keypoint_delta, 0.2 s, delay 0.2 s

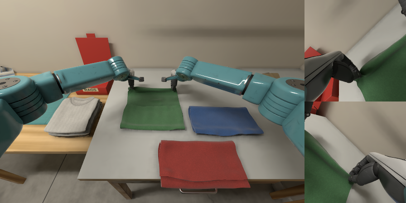R 116 416 529, 0 99 11, 0 -11 99, 0, tips 16 36 125, 21 50 126, 8 51 126. L -111 416 531, 0 99 11, -1 11 -99, 0, tips 17 -42 124, 18 -50 123, 7 -51 125. Base. Head 0 45. Camera 1299, 0 71 71, 100 0 0

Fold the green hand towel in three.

R500476469500499520500496519t504538481i497476488m497487493 L500476472499498519499495519t502469483i502514493m498512493 B500500500 E500499
